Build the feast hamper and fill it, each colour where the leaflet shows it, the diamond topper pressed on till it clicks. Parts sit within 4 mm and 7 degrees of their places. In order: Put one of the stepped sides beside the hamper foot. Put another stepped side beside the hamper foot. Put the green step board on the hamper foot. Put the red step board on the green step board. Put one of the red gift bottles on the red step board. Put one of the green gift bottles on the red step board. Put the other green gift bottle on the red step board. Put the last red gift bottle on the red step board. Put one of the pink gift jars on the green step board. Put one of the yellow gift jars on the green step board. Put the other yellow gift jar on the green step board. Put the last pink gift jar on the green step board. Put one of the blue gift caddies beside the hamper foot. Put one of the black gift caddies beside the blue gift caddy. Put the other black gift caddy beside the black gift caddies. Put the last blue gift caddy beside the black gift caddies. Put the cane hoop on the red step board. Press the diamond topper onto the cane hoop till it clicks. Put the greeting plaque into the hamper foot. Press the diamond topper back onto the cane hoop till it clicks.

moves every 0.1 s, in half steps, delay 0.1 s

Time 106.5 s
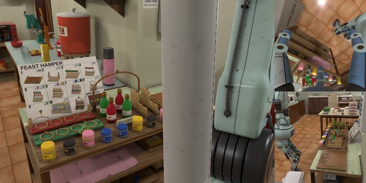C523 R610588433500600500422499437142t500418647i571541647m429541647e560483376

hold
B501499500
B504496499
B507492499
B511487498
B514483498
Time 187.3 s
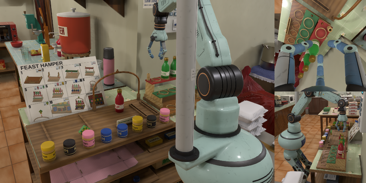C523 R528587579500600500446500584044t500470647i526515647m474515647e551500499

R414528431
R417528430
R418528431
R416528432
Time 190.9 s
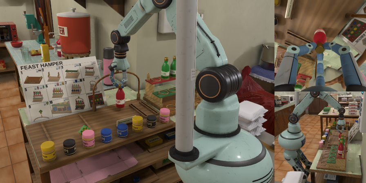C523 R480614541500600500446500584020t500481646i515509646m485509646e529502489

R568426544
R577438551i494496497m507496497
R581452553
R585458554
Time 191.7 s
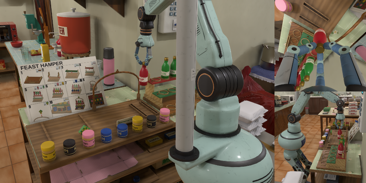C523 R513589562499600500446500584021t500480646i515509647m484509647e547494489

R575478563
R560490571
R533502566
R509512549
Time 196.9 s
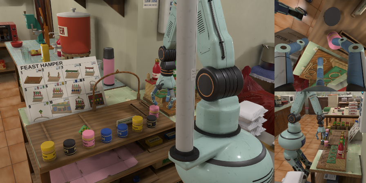C523 R535628515500600500446500584068t500458647i536521647m464521647e551487479

R451504531500502500500
R467508521
R484506510
hold
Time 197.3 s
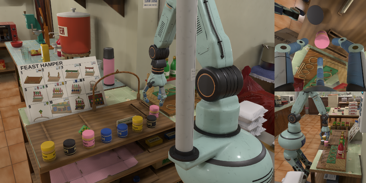C523 R525628522501600500446501584068t500458647i536521647m464521647e546491483

R500500500
hold
R500502500t500505500i495498500m505498500
R500512500
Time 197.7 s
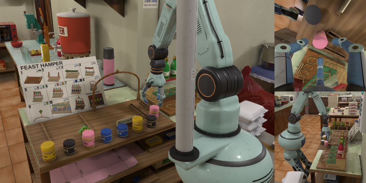C523 R525629522500600500446500584067t500458647i536521647m464521647e546491483

R500524500t500505500i495498500m505497500
R499532502t500506500i496497500m505497500
R499534502t500506500i496497500m505497500
R500532500t500506500i496497500m505497500
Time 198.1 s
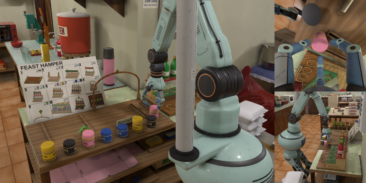C523 R525634522500600500446500584054t500465647i531518647m470518647e544493487

R500526500t500506500i495497500m505497500
R500514500t500501500i495497500m502499500
Rt500502499i499500499
Rt500505498i495498498m506496498
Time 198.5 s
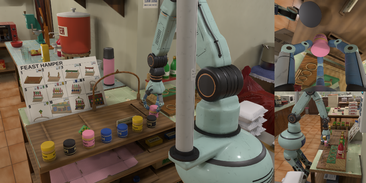C523 R525638522500600500446500584047t500469647i527516647m473516647e542497490

Rt500509497i491495497m510494496
Rt500511497i488493496m513492495
Rt500510497
R500498500i489494496
R502486501
R503468504
R512446513
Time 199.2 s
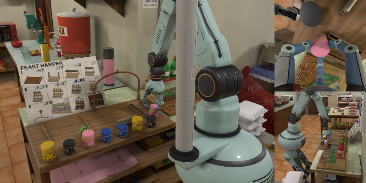C523 R525636522500600500446500584044t500470646i526515646m473516647e542496490

R524432528
R539436547
R552446565
R559464573
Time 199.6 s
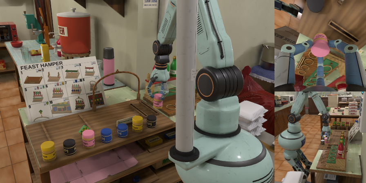C523 R531623530500600500446500584044t500470646i526515646m474516647e549490483

R562476577
R565484580
R566486581
R566488578
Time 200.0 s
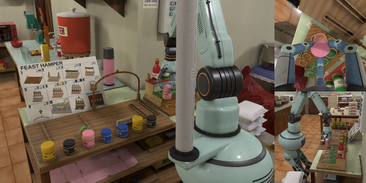C523 R545618547499600499446500584044t500470646i526515646m474516647e555491488

R564488577
R565486580
R565486580
R566488578
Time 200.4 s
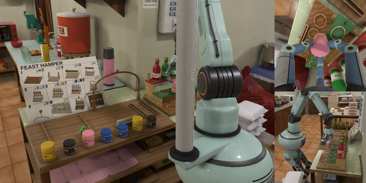C523 R559615564499600499446500584044t500470646i526515646m474516647e561496496

R566488578
R564488577
R565490580
R561496574
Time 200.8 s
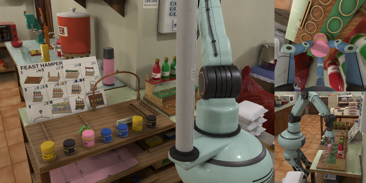C523 R574612581499600499446500584044t500470646i526515646m474516647e567503506

R554506566
R535516545
R519522523
R507516508
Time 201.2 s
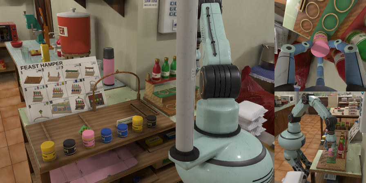C523 R584615593499600499446500584044t500470646i526515646m474516647e573513515

hold
hold
hold
R497508501t500508497i492494497m510493496
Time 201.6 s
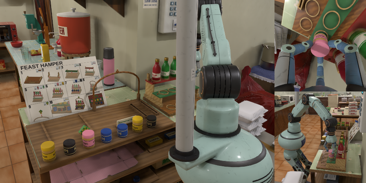C523 R584616594500600500446500584044t500470646i526515646m474516647e574515516

R495518502t500507498i493494498m509493497
R496522503i494495498m508494497
R499518502t500506498i494496498
R500512500m507495498
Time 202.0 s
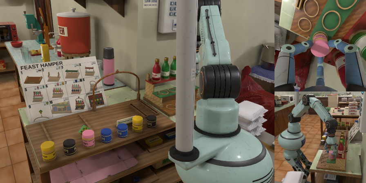C523 R584620594500600500446500584045t500470647i527515646m474515647e574517517

R500508500
R500504500t500506499i494497498m506495498
hold
R500502500i495497499
hold
Rt500504499i496498499m505496499
Rt500501500i499499500m502499500
Rt500499500i501500500m499501500
R500500500t500497500i503502500m497501500
R500498500t500495500i504503500m495502500
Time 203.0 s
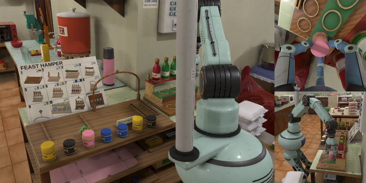C523 R584621594500600500446500584047t500469647i527515647m473516647e574517518

R500486500t500488500i509506500m490505500
R498472499t500491500i507504500m493504500
R490462488
R478460473i502501500
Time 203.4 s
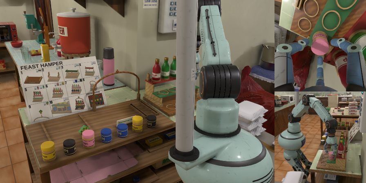C523 R584618594500600500446500584065t500459647i534520647m465520647e573516517

R459472448
R444490429
R438502419
R436508418
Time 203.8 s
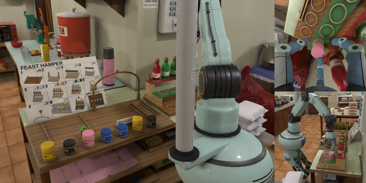C523 R575612584500600501446500584068t500458647i536521647m464521647e569506508

R435510417
R435510417
R435510417
R435510417
